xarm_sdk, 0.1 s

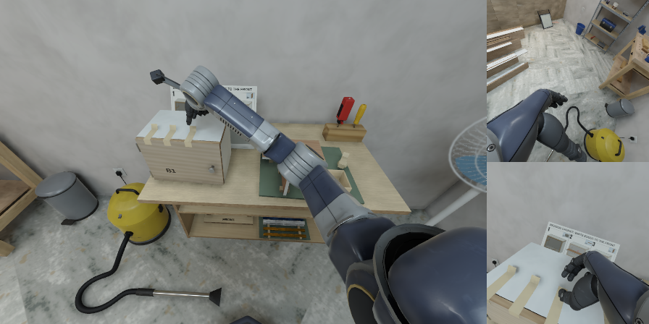R 705 -51 276, 31 30 -90, 89 -42 16, 22, tips 15 28 124, 24 65 126, 6 65 125, -10 40 66, -21 39 60. L 328 436 288, 78 5 -62, 37 -84 39, 96, tips 15 12 123, 21 -106 124, 4 -106 125, -13 -107 122, -28 -104 102. Base. Head -20 43. Camera 111 -27 598, 69 -25 -68, -34 -94 0
right.set_servo_cartesian([705.0, -50.9, 275.8, 169.9, -23.6, 68.7])
right.set_gripper_position(194)
right.move_thumb(15.0, 28.3, 124.3)
right.move_index(24.2, 65.1, 125.8)
right.move_middle(6.4, 65.4, 125.5)
right.move_ring(-9.8, 40.0, 65.7)
right.move_little(-21.5, 38.9, 59.6)
left.set_servo_cartesian([328.1, 436.1, 287.6, 147.8, -42.8, 46.7])
left.set_gripper_position(850)
left.move_thumb(15.0, 12.0, 123.1)
left.move_index(21.1, -105.6, 124.2)
left.move_middle(4.0, -106.2, 125.3)
left.move_ring(-12.6, -106.9, 121.5)
left.move_little(-28.2, -104.4, 102.2)
base.move(0.0, 0.0, 0.0)
head.move(-20.0, 42.9)

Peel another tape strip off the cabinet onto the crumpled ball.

right.set_servo_cartesian([706.4, -51.9, 263.1, 170.0, -23.6, 68.7])
right.move_thumb(14.8, 28.6, 124.9)
right.move_index(24.2, 65.0, 125.8)
right.move_middle(6.3, 65.6, 125.6)
right.move_ring(-9.8, 39.8, 66.3)
right.move_little(-21.0, 38.9, 60.0)
left.set_servo_cartesian([328.0, 436.1, 287.7, 147.8, -42.9, 46.7])
